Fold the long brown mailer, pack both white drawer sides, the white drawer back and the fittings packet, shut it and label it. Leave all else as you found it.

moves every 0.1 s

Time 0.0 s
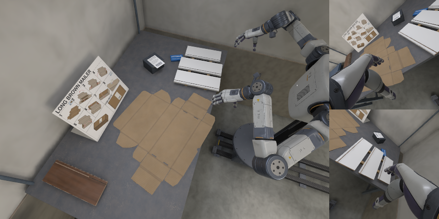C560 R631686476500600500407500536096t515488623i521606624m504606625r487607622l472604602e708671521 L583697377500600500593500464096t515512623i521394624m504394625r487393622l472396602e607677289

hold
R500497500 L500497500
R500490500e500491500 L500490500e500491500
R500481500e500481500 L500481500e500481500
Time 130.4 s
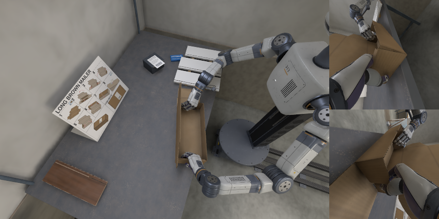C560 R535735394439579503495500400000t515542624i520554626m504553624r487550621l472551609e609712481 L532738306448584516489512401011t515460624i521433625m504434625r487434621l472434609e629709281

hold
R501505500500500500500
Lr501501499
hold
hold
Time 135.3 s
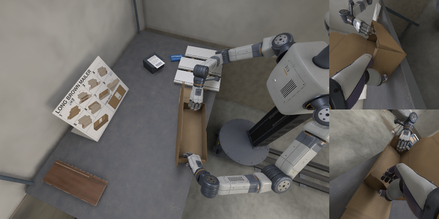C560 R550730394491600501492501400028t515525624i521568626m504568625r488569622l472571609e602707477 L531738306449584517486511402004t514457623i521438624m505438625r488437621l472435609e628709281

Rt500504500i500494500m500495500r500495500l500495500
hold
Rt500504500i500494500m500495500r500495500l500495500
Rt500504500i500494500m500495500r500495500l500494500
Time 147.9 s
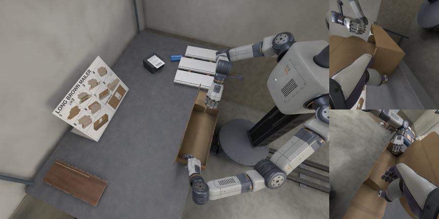C560 R574714387501600501466501406034t515522624i521571625m504571625r487572622l472574609e603707477 L532739303456584531458512410007t513459624i521437624m504437625r488437622l472437609e617698285

R500486500e500486500 Lt499492497e499489503
R500484500e500483500 Lt499494498i499500500e499486504
R500482500e501481500 Le498484505
R500480500e501480500 Le497482506
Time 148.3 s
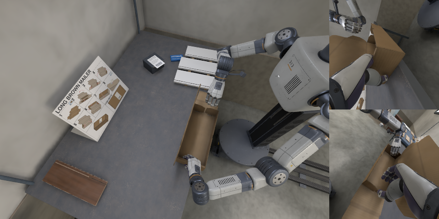C560 R574707387501600501466501406034t515522624i521571625m504571625r487572622l472574609e603700477 L532739303456584531458512410007t513459624i520437625m504437625r488437622l472437609e616693286

R500479500e501479500 Le496481507
R500479500e500479500 Lt500494498i501500500e495480507
R500480500e500480500 Le495480507
R500481500e500480500 L500500500e494479508
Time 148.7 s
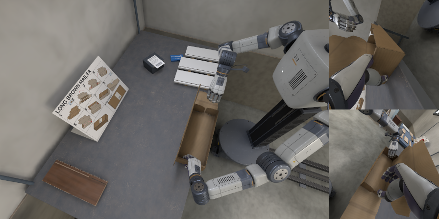C560 R574698387501600501466501406034t515522624i521571625m504571625r487572622l472574609e603692477 L532739303456584531458512410007t513459624i521437625m504437625r488437622l472437609e614684289

R500482500e501482500 Le493480508
R500485500e501485500 Le493482507
R500489500e500489500 Le494486506
R500492499e500492500 L500499500e496490504
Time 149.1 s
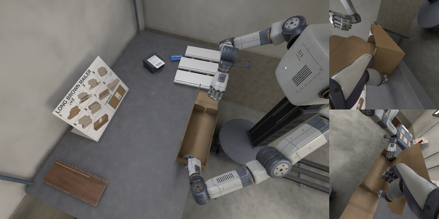C560 R574692387501600501466501406034t515522624i521571625m504571625r487572622l472574609e603685477 L532739303456584531458512410007t513459624i521436625m504437625r488437622l472437609e611677293

Le498494502
hold
R500500500
hold
Lm500501499
Lt499493497i500501500
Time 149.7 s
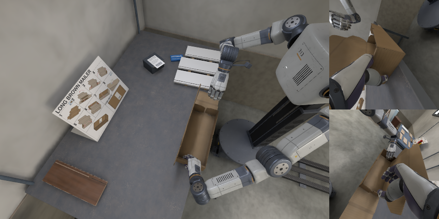C560 R574691387501600501466501406034t515522624i521571625m504571625r487572622l472574609e603684477 L532739303456584531458512410007t513459624i521436625m504437625r488437622l472437609e611675293

L500500499t500492497m500502499 B500500499
L502500497501499500500i500502500 B500500497
L504500494 B500500495
L506500491500498500500 B500500492
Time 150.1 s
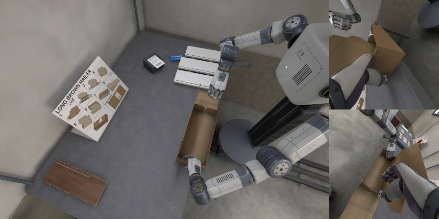C560 R574691388501600501465501406034t515522624i521571625m504571625r487572622l472574609e604684477 L532739303456584531458512410006t513459624i521437625m504437625r488437622l472437609e611676293

L507500488500497501500t499493498i499500500 B500500489
L509500485500497500500t499492497 B500500486
L511500483501497500500i500501499 B500500484
L512500481501496500500t500493498i500501500 B500500481
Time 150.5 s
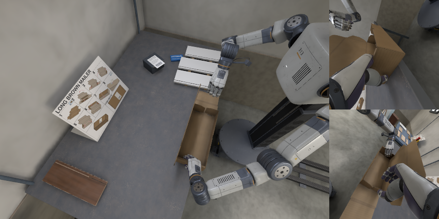C560 R574691393501600500461501408034t515522624i521571625m504571625r487572622l472574609e607684480 L532739303456584531459512410006t513459624i521437625m504438625r488437622l472437609e613679291

L513500479500496500500 B500500480
L513500478500496500500t500494498i500499500m500501500 B500500479
L514500476500496501500i500500499 B500500477
L515500475501495501500 B500500476
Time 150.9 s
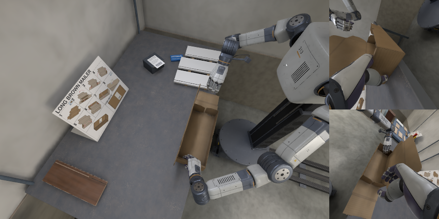C560 R575691400501600500455501411034t515522624i521571625m504571625r487572622l472574609e613684485 L532739303456584531458511410007t513459624i521437624m504437625r488437622l472437609e614681289

L516500475501495500500 B500500476
L515500475500495500500 B500500476
L515500475500495500500 B500500476
L514500476501495500500 B500500477
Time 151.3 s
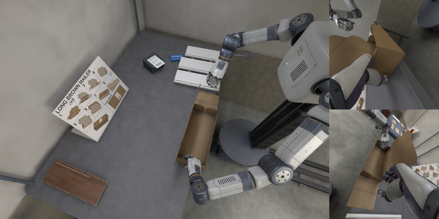C560 R576691408501600500449501414034t515522624i521571625m504571625r487572622l472574609e620684490 L532738303456584531458511410007t513459624i521437624m504437625r488437622l472437609e615683287

L514500478501496500500 B500500479
L513500479500496500500t500493497 B500500480
L512500481500496500500t500492497i500501500m500502499 B500500481
L511500482500497500500 B500500483
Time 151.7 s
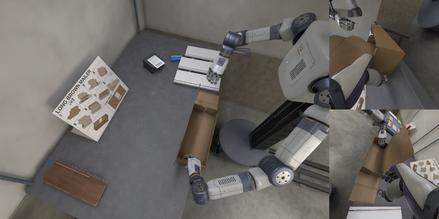C560 R577691414501600500444501417034t515522624i521571625m504571625r487572622l472574609e626684494 L532739304456584531458512410007t513459624i521437624m504437625r488437622l472437609e615684286

L509500485501497501500 B500500485
L507500487 B500500488
L506500490500498500500t499493498 B500500490
L504500493t499494498 B500500493
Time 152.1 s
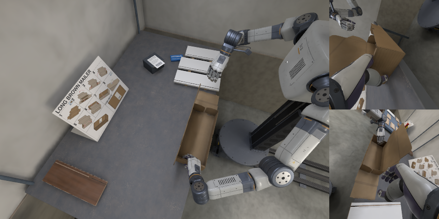C560 R578691418501600500441501419034t515522624i521571625m504571625r487572622l472574609e630684496 L531738304456584531458511410007t513459624i521437624m504438625r488437622l472437609e615684285

L502500496i500500501m500501499 B500500496
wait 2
L500500500m500501500
Lt500494498i500501499
Lt500495498i500500499
hold
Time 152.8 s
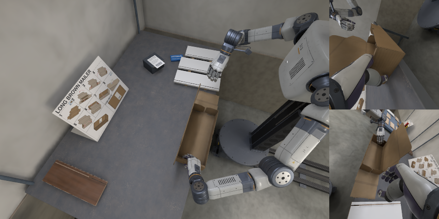C560 R578691418501600500441501419034t515522624i521571625m504571625r487572622l472574609e631684496 L531738304456584531458511410007t513459624i521436624m504437625r488437622l472437609e615684285

hold
hold
R507515498495507501500 L500500500500500500500t500492498i500501500m500502499
R515531495491513502500 Lt501485495i500505499m500504499r500502499
R520539494488516503500 Lt502478491i500509498m500506498r501503499l501502500
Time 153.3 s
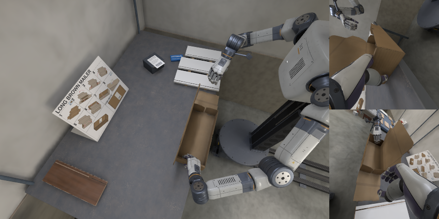C560 R581699416499600492432494427034t515522624i521571625m504571625r487572622l472574609e638689497 L531739304457585531458511410005t513458624i521437624m504438625r487437621l472437609e615684285

R520538494488516503500
R519538494488516503500 Lt502476489i500509497m500507497l500503499
R519538494489516505500 Lt503474487i499511496
R523533495490514512500 Lt503471484i499512495m500508496r500504499
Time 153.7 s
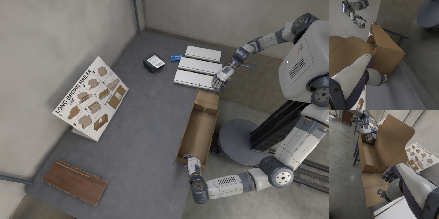C560 R589715413489597477418478447034t515522624i521571625m504571625r487572622l472574609e661700497 L531739304456585531458511410004t513457624i521438624m504438625r488438621l472437609e615684285

R528526495491511519500 Lt503471485
R530523495492509523500
R529523496493509524500 Ll501502500
R525527496493509524500 Li500512496m501508497
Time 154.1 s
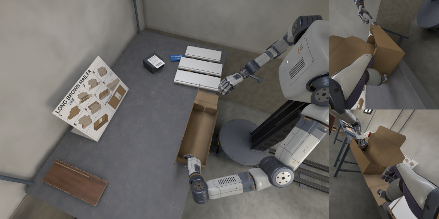C560 R600724411456585470424447462034t515522624i521571625m504571625r487572622l472574609e696705491 L531739304456585531458511410004t513457624i521438624m503438624r488438621l472437609e615684285

R519532497493509524500
R510536499493509524500
R503535501494509522500
R500524501496506514500
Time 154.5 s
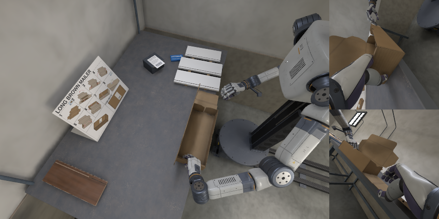C560 R602737411428563470441422476034t515522624i521571625m504571625r487572622l472574609e723705463 L531738304456584531458511410004t513457624i521438624m504438625r488438621l472437609e615684285

hold
hold
hold
hold
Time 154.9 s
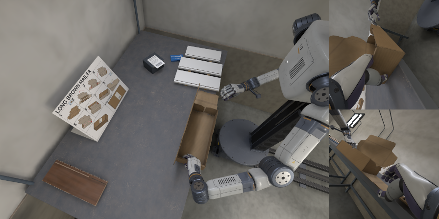C560 R602738411427562470443421477034t515522624i521571625m504571625r487572622l472574609e724705459 L531739304456585531458511410004t513457624i521438624m504438625r488438621l472437609e615684285

hold
hold
R500499500
hold
hold
